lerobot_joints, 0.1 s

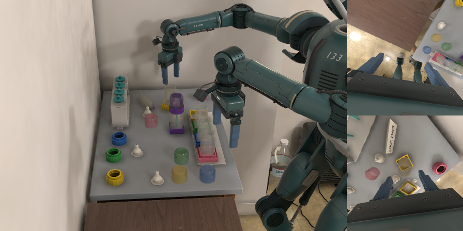R joints 81 74 -84 79 -92 87 -125, 453 -513 143, -1 1 -100, -76 -65 0, 70. L joints 103 34 -87 90 -79 100 -122, 486 144 291, 0 0 -100, 0 -100 0, 110. Torso joints 408. Base. Camera 910 1116 962, -24 -83 -51, -96 28 0
{"right_j1.pos": 80.5, "right_j2.pos": 73.7, "right_j3.pos": -83.6, "right_j4.pos": 78.9, "right_j5.pos": -91.5, "right_j6.pos": 87.4, "right_j7.pos": -125.1, "right_grip.pos": 64, "left_j1.pos": 102.7, "left_j2.pos": 33.6, "left_j3.pos": -87.0, "left_j4.pos": 90.3, "left_j5.pos": -79.3, "left_j6.pos": 99.9, "left_j7.pos": -122.1, "left_grip.pos": 100, "t1.pos": 408.2, "forward.pos": 0.0, "left.pos": 0.0, "turn_left.pos": 0.0}

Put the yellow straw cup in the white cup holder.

{"right_j1.pos": 78.8, "right_j2.pos": 73.4, "right_j3.pos": -84.1, "right_j4.pos": 78.3, "right_j5.pos": -92.0, "right_j6.pos": 84.8, "right_j7.pos": -124.8, "right_grip.pos": 64, "left_j1.pos": 102.7, "left_j2.pos": 33.6, "left_j3.pos": -87.0, "left_j4.pos": 90.3, "left_j5.pos": -79.3, "left_j6.pos": 99.9, "left_j7.pos": -122.1, "left_grip.pos": 100, "t1.pos": 408.3, "forward.pos": -0.3, "left.pos": -0.1, "turn_left.pos": 0.0}
